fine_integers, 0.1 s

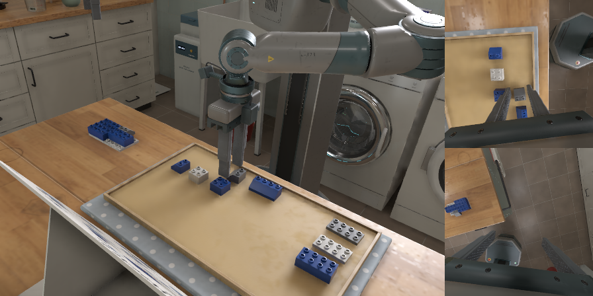R 655 -150 1114, 0 0 -100, 0 -100 0, 128. L 501 497 909, 0 0 -100, -87 -49 0, 44. Base. Camera 848 1099 1390, -40 -75 -53, -89 45 4
65455,-14998,111356,-31397,4,-17,12800,50121,49720,90948,27129,-15833,11,4373,0,0,0

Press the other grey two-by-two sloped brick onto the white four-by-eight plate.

65439,-14979,111364,-31398,3,-17,12800,50126,49640,89308,27127,-15836,18,4373,-3,-4,-4
